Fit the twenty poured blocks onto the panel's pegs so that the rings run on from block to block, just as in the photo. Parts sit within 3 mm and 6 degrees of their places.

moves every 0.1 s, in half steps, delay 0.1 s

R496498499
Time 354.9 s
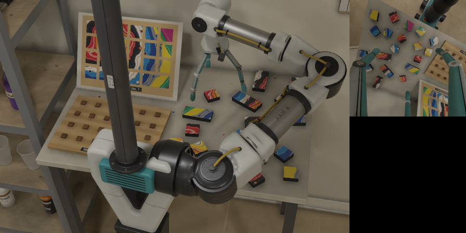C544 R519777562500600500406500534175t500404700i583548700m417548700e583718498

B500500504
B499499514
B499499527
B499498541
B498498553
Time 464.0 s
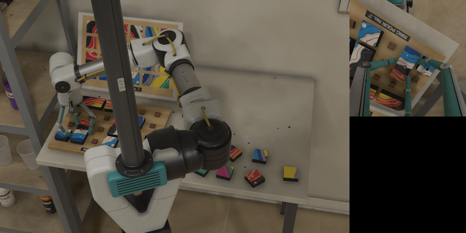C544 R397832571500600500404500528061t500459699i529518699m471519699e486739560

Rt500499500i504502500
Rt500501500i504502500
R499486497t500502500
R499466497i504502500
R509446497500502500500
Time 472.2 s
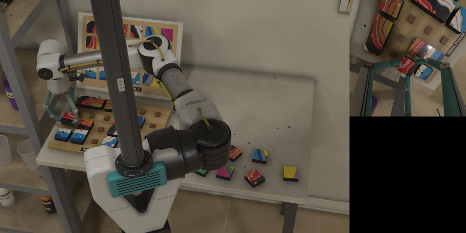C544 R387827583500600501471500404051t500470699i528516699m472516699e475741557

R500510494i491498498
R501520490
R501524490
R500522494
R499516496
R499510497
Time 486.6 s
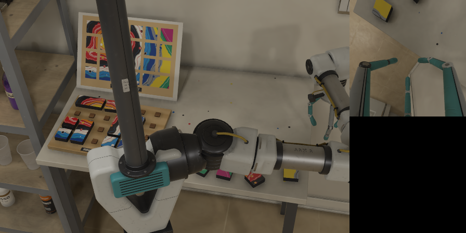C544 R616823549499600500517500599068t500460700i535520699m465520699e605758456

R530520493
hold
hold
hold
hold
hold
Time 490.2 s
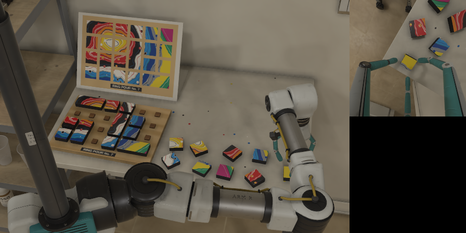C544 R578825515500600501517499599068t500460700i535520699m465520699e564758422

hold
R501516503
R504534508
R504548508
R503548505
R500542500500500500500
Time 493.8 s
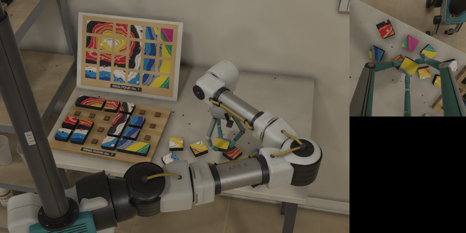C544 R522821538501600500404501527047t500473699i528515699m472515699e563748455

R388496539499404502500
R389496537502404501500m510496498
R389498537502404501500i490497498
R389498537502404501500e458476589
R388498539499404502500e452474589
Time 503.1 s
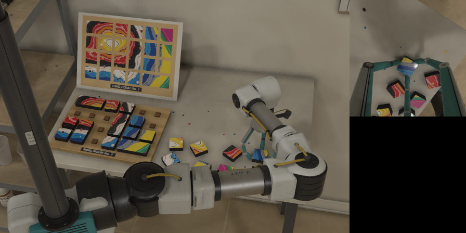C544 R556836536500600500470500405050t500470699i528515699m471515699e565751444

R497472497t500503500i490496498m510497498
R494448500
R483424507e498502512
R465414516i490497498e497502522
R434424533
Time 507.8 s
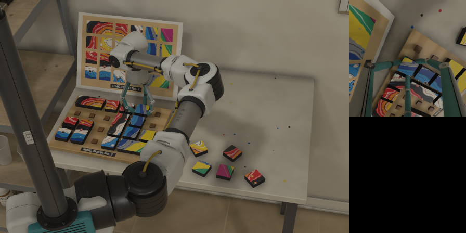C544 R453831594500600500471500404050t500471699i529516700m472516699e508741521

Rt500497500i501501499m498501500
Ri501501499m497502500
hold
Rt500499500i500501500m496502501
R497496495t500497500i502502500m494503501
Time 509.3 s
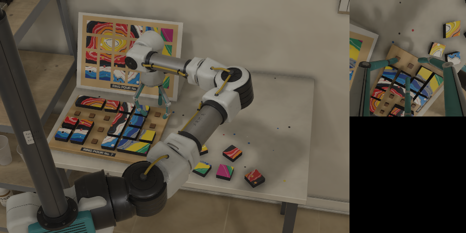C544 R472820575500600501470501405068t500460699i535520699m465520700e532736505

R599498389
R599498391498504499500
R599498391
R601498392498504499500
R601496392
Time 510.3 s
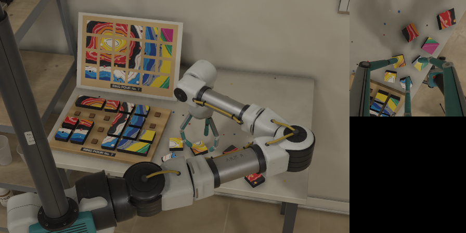C544 R509820536500600501466501406068t500460699i535520699m465520700e561746463

R586518406498502499500e520544370
R570530420
R547540446
R525546468
R511536487
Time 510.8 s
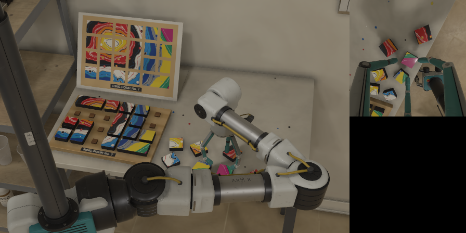C544 R525826521500600500465500406068t500460699i535520699m465520700e565754438

hold
hold
hold
hold
hold
R497516497
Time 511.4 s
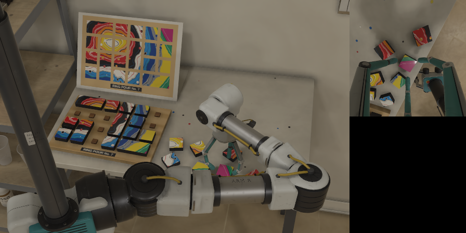C544 R525829520500600500465500406068t500460699i535520699m465520700e565754437

R496532499
R496542499
R496538499t500502501i498499501m503498500
R497524497t500508501i493496501m507496500
Rt500511500i490494500m510494500
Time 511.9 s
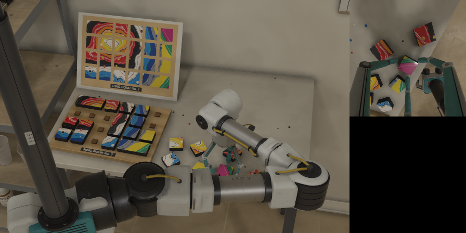C544 R525836520500600499465499406062t500463700i533519700m468519700e565753438

R499502497t500505499i494497499m506496499
Rt500507498i490495498m510494498
hold
R499494497t500507499i490495498m511496498
R499474497t500506499e500506494
R496448499t500505499i490495498e499508496
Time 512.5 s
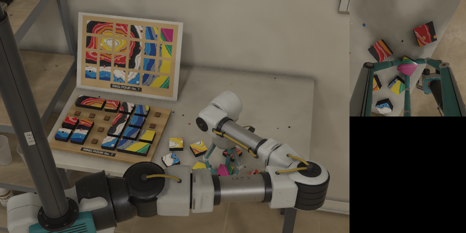C544 R525836520500600500465500406047t500473699i529514700m472514700e565753438

R488424511500506500500t500501500i488497498m511496498e499508508
R477414524500518500500i488498498
R460424546500540500500i489499498m512497498
R446444562500560500500m511499498
R440466569500578500500
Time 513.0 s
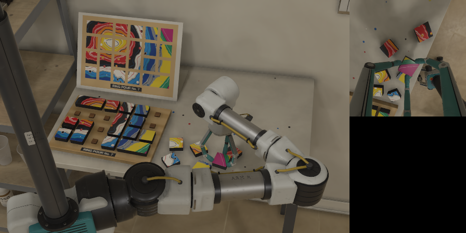C544 R521823524500600500454500411047t500473699i528514700m472514700e565753441

R440480569500586500500i489499498
R443490564500590500500
R447494558500592500500
R448496557500592500500
R448496557502594501500t500500499i488500498m512499498
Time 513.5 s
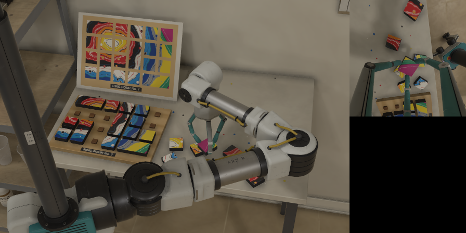C544 R511820537500600500413500450047t500473699i528514700m472514700e562747459

R447496558502594501500t500499500
R447496558502594501500t500502500i490496498m510496498
R447498558500592500500t500503500
R447498558500592500500
R448498557500592500500
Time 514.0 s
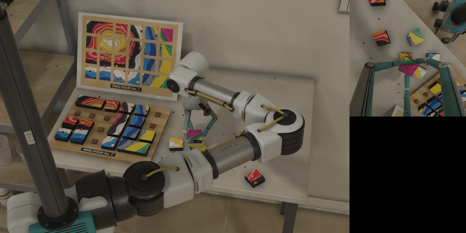C544 R500820550500600500401500516047t500474699i529514700m472513700e555742477

R448496557502592501500i489497497
R448496557502592501500
R447496558502594501500
R449498559502594501500i490498498m511498497
R449496559502594501500
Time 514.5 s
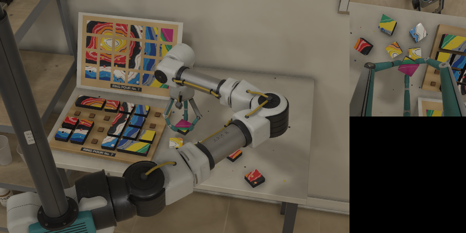C544 R491820561500600500424500565047t500474699i528514699m472513700e549741487

R450496557500592500500
R448498557500592500500
R447498558500592500500
R445498560502592501500
R440498567502592501500e431462564
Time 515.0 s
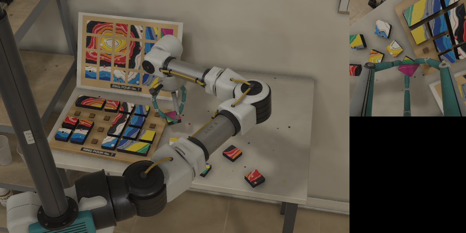C544 R482820572500600500476500597047t500474699i528514699m472513699e539740499

R434500573502588501500
R433506577503572499500
R438516572503550499500i489499498
R456528551502528501500
R474536529502514501500
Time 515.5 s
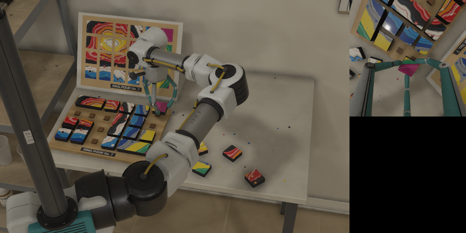C544 R470822587500600500525500597047t500474699i528514699m472514699e525735511

R488526511i490498498m511498498
R496516501
hold
hold
hold
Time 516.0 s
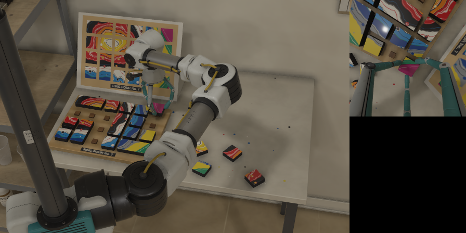C544 R468827589500600500529500596047t500474699i528515699m472514699e520737514

Rt500502499
R499498497
R497506495500496500500m511498498
R497516495500494500500
R497520495
R497518495
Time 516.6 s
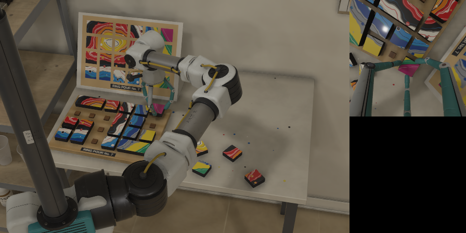C544 R468828589500600500527500596047t500474698i528515699m472514699e520738515

R499514496m511498498
R499510497
hold
hold
Rm511499498
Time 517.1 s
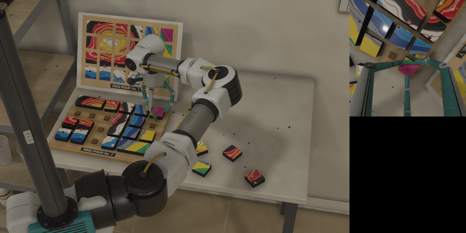C544 R468831589500600500526500597047t500474698i528515699m472514699e520739515

hold
hold
Rt500501500i495499499m506499499
Rt500499500i500500501m500499500
Ri501501500m499500500
Rt500498500i502501500m499501500
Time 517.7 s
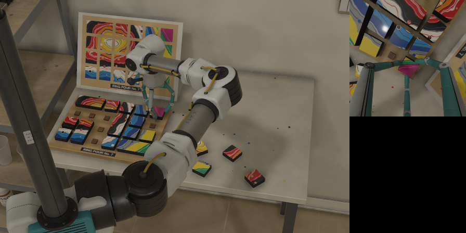C544 R468831589499600501526500597048t500473698i528515699m470514700e520739515

Rt500498500i503502500m499502500
Rt500497500m499502500
Rt500498500i504503501m499502500
Ri505503501m499501500
R497488497t500494500i509506501m496503500
R497468497t500491501i512508501m496503500e497486501
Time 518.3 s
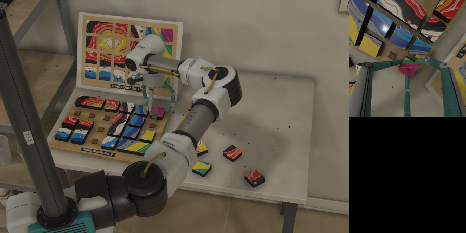C544 R468831589499600501526500597053t500470698i528515698m468516700e520739515

R504448489498504499500t500492501i513509501m497503500e506474494
R519438475498510499500i511507501m499502500e525474481
R541442450498524499500i501501500e553478461
R564456426500542500500t500499500i494497500
R580472409500560500500i493496500
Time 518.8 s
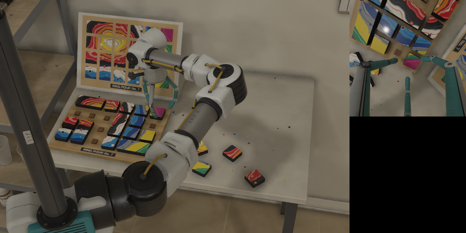C544 R471823585500600500533500595072t500461699i541524700m465520700e524735512

R589484396500570500500
R592492393498574499500
R592496393498576499500
R592498391498576499500
R592502391500574500500
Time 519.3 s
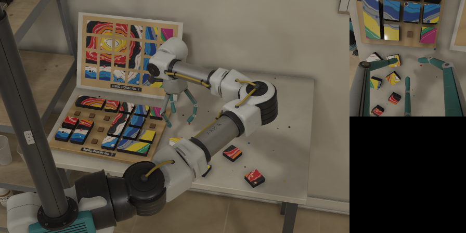C544 R488820566500600500571500570068t500460699i535521700m465520700e543737495

R586512400500564500500
R573524412498548499500
R553536435498530499500
R532544460
R515540480
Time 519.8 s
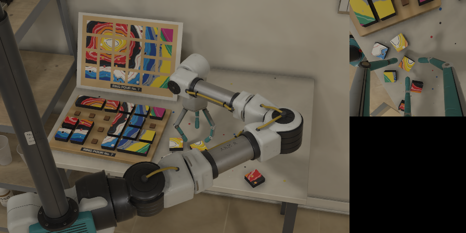C544 R504825549500600500592500540068t500460699i535521700m465520700e557744473

hold
R499512496
R499502497
hold
hold
R496516499
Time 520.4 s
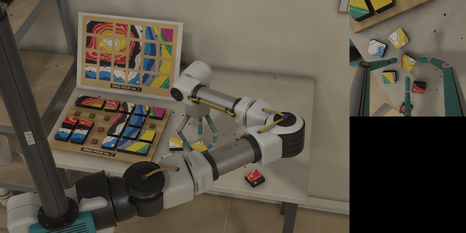C544 R505829548500600500592500539068t500460699i535521700m465520700e557745473

R496534499500502500500
R496544499
R497540497
R497524497
hold
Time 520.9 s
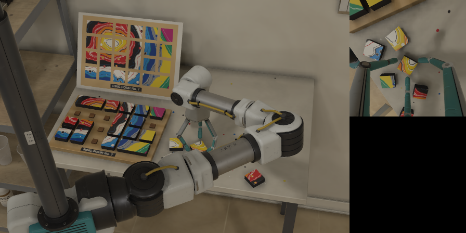C544 R504835548500600500592500539068t500460699i535521700m465520700e556745474

hold
Rt500502501i497498500m503499500
Rt500508501i493495500m508496500
Rt500502500i499499500m501499500
Rt500506499i493496499m507496499
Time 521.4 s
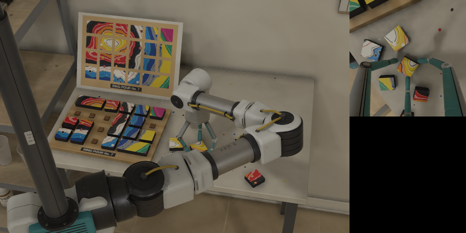C544 R504836548500600500592500539058t500465700i531518700m470518700e556745474

Ri497499500m502499500
Rt500505500i495498500m504498500
Rt500499500i499500500m501500500
Rt500503500i494497499m506497499
R499494497t500506499i490495498m510495498
R499474497
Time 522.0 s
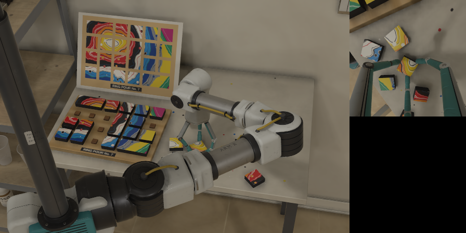C544 R504836548500600500592500539052t500469699i529516700m471516700e556745474

R496448499t500506499i490495498m510495498
R484424505500498500500t500503499i489496497m511496497
R467414512501494498500i489497497
R434424529501486498500i489498498m511498498
R403442544500476500500i490499498m511499498
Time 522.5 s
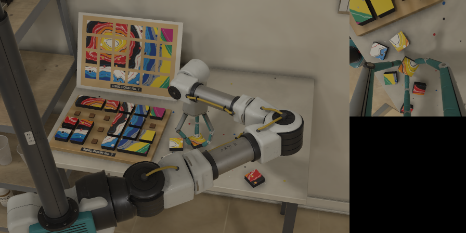C544 R502826549500600500592500540047t500473698i528514699m472514699e556744474

R379464553498466499500t500501500
R367480559500458500500i489500498
R362490560500454500500
R360496561500452500500m511499498
R360496561502452501500
